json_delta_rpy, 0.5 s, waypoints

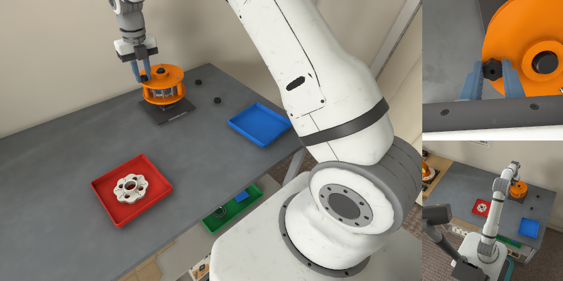R 705 51 149, 0 0 -100, -7 -100 0, 23. Base. Camera 44 282 541, 55 -43 -72, -61 -80 0

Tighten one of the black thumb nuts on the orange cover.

{"arm": {"position": {"x": -0.3, "y": 1.3, "z": -0.3}, "rotation": {"roll": 0.0, "pitch": 0.0, "yaw": -37.5}, "grip": 0.00}, "base": {"forward": 0.1, "left": 0.0, "turn_left": 0.0}}
